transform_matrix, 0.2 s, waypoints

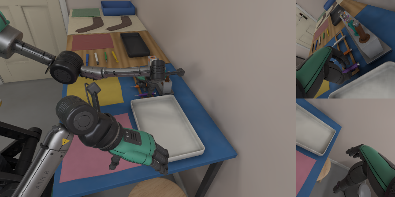R 516 -210 931, 0 0 -100, 100 0 0, 96, tips 15 -12 123, 21 106 124, 4 106 125, -13 107 122, -28 104 102. L 622 211 811, -6 8 -99, 9 -99 -9, 18, tips 15 -30 125, 24 -64 125, 7 -63 125, -10 -40 66, -21 -39 60. Base. Camera 478 -461 1349, 16 75 -64, 98 -17 5
right matrix: 0.000 1.000 -0.001 0.516 1.000 0.000 0.001 -0.210 0.001 -0.001 -1.000 0.931; gripper: 0.096; thumb: 0.015 -0.012 0.123; index: 0.021 0.106 0.124; middle: 0.004 0.106 0.125; ring: -0.013 0.107 0.122; little: -0.028 0.104 0.102
left matrix: 0.994 0.094 -0.060 0.622 0.098 -0.992 0.081 0.211 -0.052 -0.087 -0.995 0.811; gripper: 0.018; thumb: 0.015 -0.030 0.125; index: 0.024 -0.064 0.125; middle: 0.007 -0.063 0.125; ring: -0.010 -0.040 0.066; little: -0.021 -0.039 0.060
base: 0.000 0.000 0.000

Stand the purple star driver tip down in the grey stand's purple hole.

right matrix: 0.000 1.000 -0.001 0.516 1.000 0.000 0.000 -0.210 0.000 -0.001 -1.000 0.931
left matrix: 0.994 0.098 -0.057 0.624 0.102 -0.992 0.077 0.212 -0.049 -0.082 -0.995 0.801; gripper: 0.020; thumb: 0.014 -0.031 0.125; middle: 0.007 -0.064 0.126; little: -0.022 -0.039 0.059
base: 0.000 0.001 0.000
